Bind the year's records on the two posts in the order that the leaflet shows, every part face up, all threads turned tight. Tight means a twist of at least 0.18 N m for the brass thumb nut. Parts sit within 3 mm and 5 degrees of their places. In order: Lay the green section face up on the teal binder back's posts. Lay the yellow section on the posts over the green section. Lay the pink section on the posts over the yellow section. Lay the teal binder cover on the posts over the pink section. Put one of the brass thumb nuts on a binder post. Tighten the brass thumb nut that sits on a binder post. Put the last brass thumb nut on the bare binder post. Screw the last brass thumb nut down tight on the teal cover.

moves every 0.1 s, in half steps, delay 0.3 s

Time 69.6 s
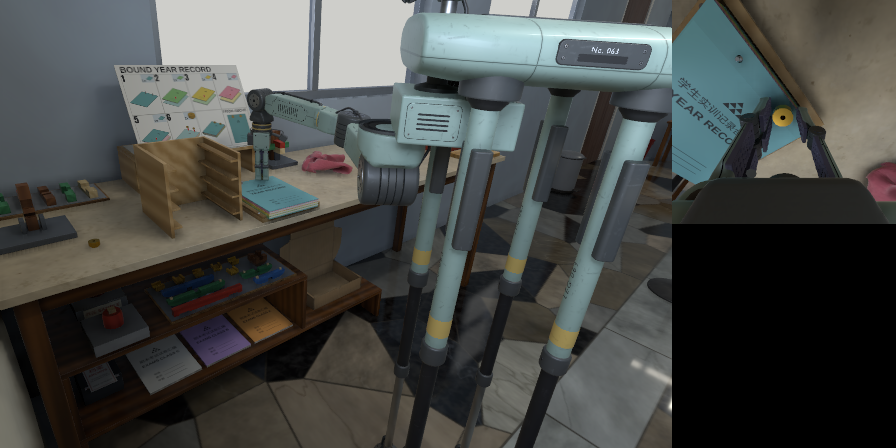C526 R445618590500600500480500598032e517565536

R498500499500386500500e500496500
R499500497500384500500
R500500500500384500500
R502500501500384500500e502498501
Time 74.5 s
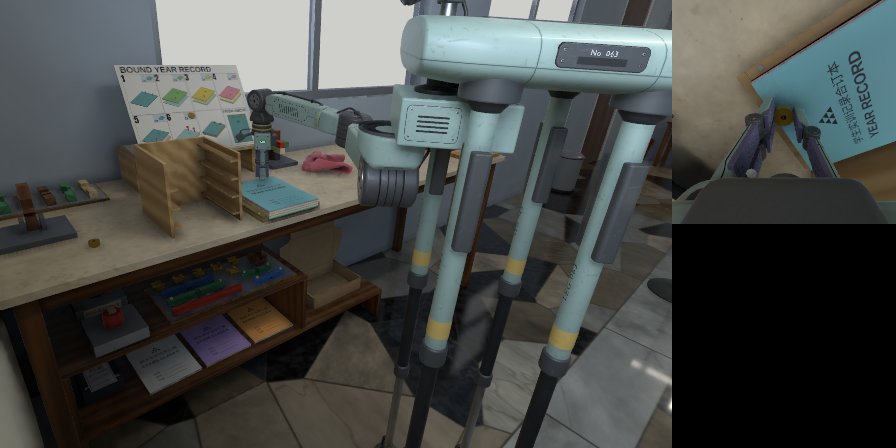C526 R445618590499600500509500400023e518566536

hold
R500500500498500499510
R500500500500500500509
R500500500500500500500
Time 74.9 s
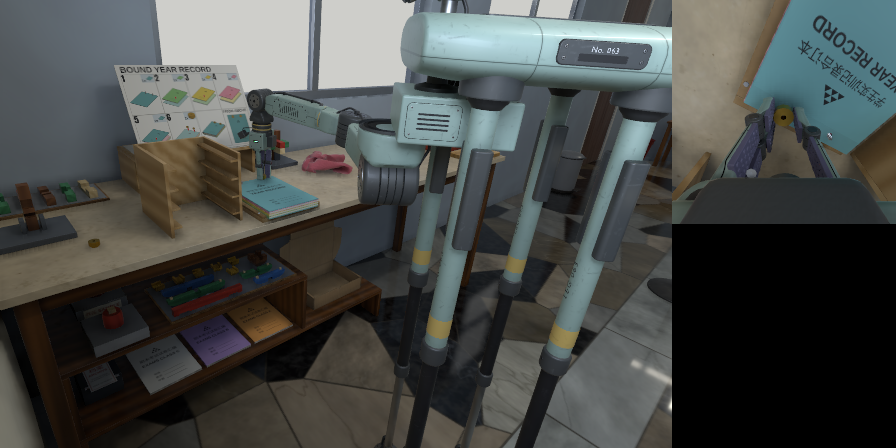C526 R445618590500600500469500405023e518566536

hold
R500500500500492500500
R500500500500454500500
R500500500500412500500
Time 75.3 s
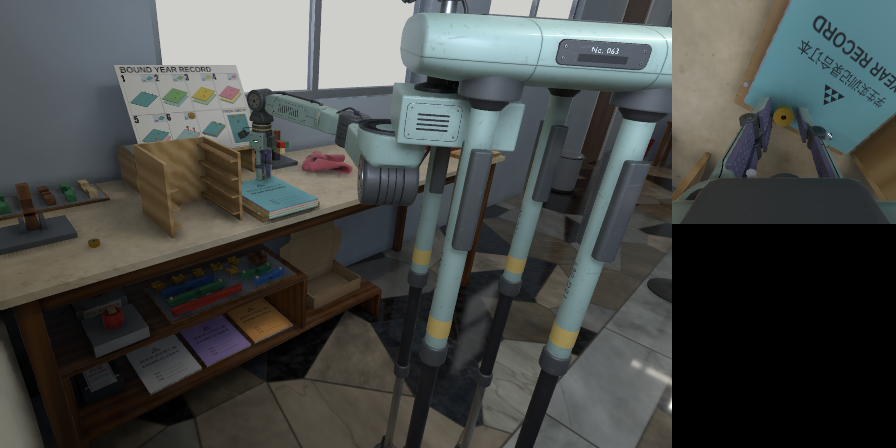C526 R445618590500600500469500405032e518566536

R500500500500388500500e500498500
R500500500500386500500
R502500501500384500500
R500500500500386500500e500498500
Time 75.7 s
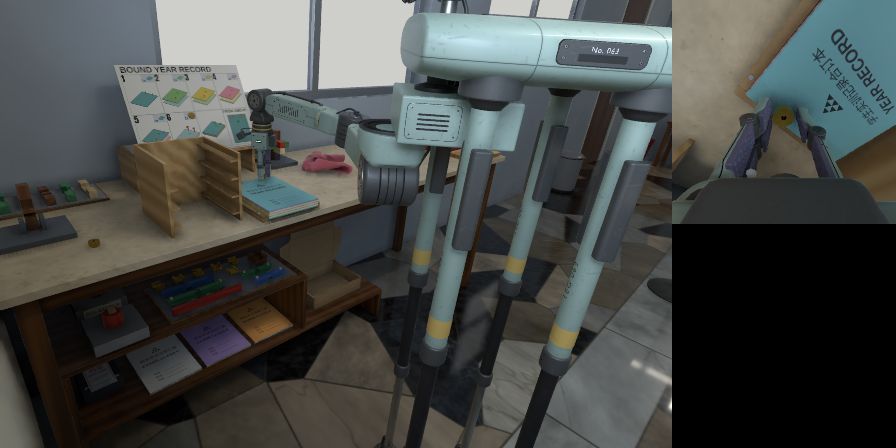C526 R445618590500600500500500400032e518566536

R500500500500384500500
R500498500500384500500
R500500500500386500500e500498500
R499500502500384500500
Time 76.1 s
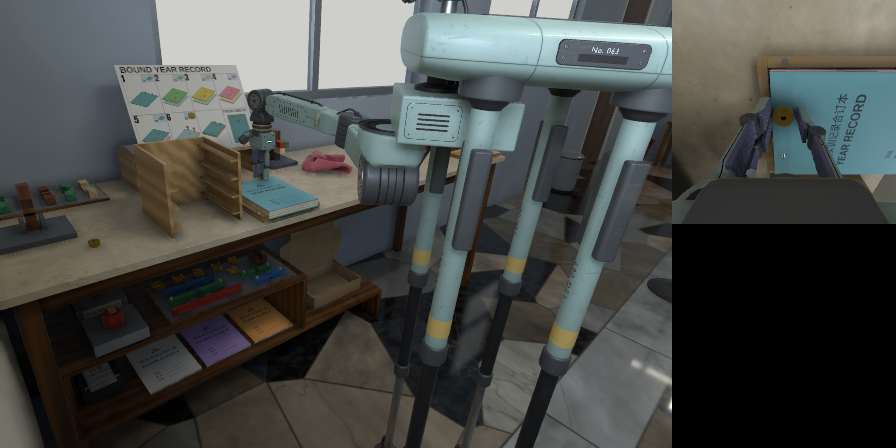C526 R445619590500600500573500432032e518566536

R501500503500384500500
R500502500500384500500e500496500
R500500500500386500500
R499498502500384500500
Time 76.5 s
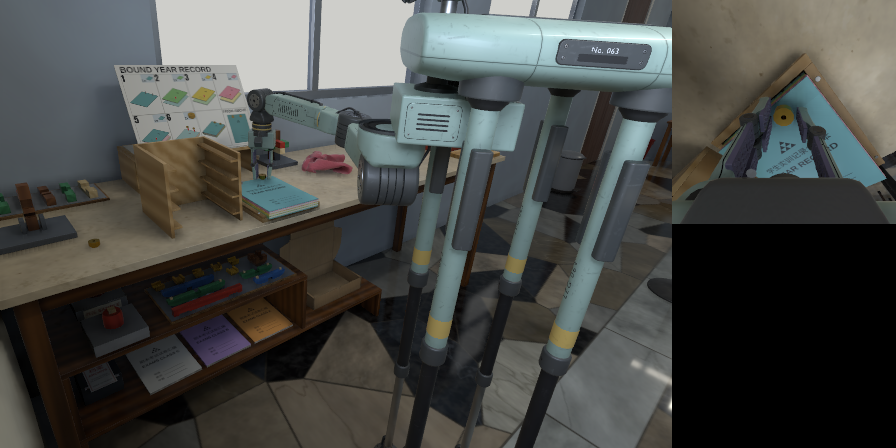C526 R445618590500600500600500509032e517566536

R499500502500386500500e500500500
R498500499500386500500
R498498499500386500500
R498500499500384500500e498498499
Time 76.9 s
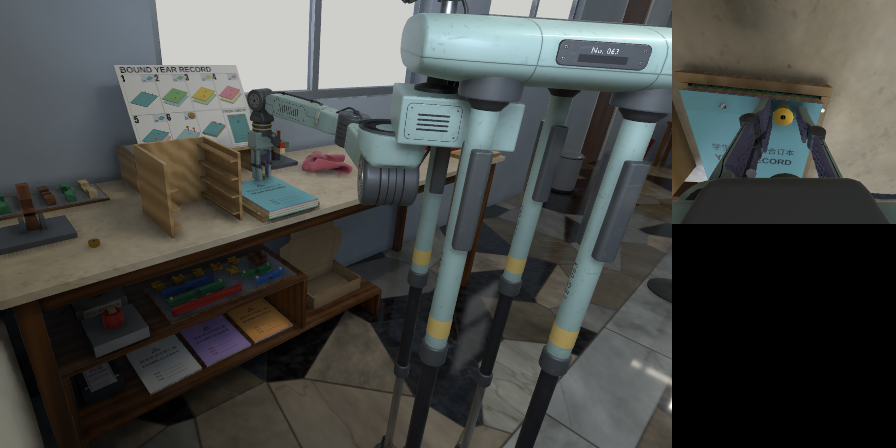C526 R445618590500600500560500580032e517566536

R500502500500384500500
R500500500500384500500
R500498500500384500500e503498499
R498500499499386502500
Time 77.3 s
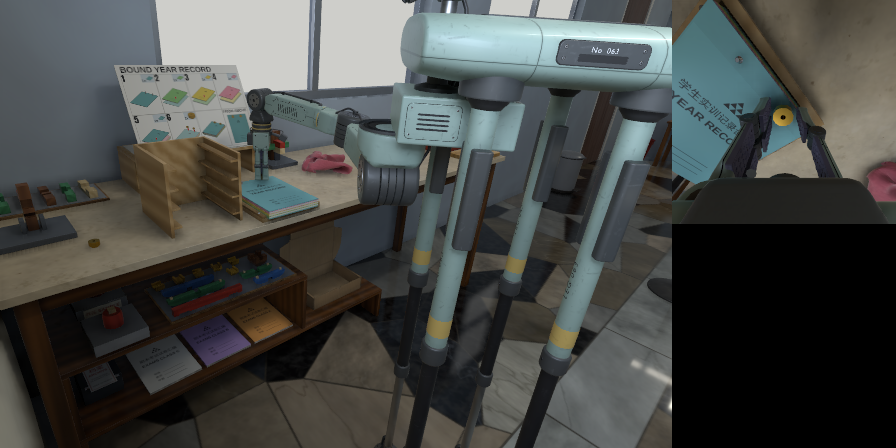C526 R445618590500600500482500598032e517566536

R500500500499384502500e504496501
R500500500500386500500
R500498500502384501500
R501500498502382501500e501500503
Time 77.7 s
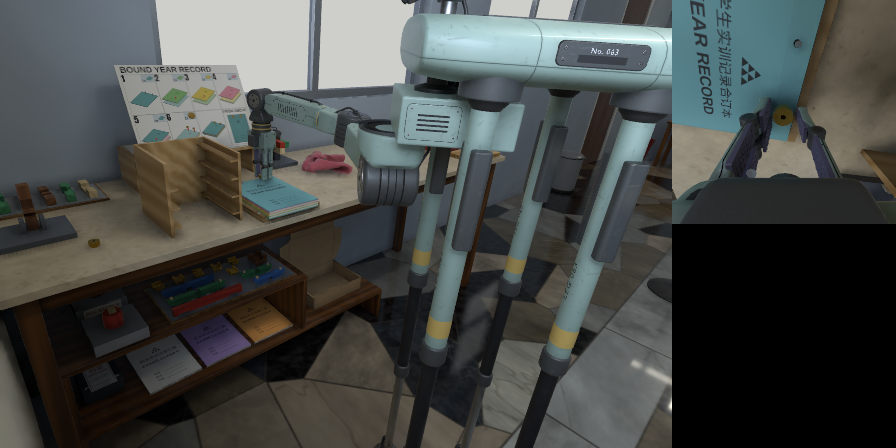C526 R445618590500600500415500552032e517565536

R501500498500386500500
R500500500500392500500
R500498500500432500500e500496500
R502500501500474500500
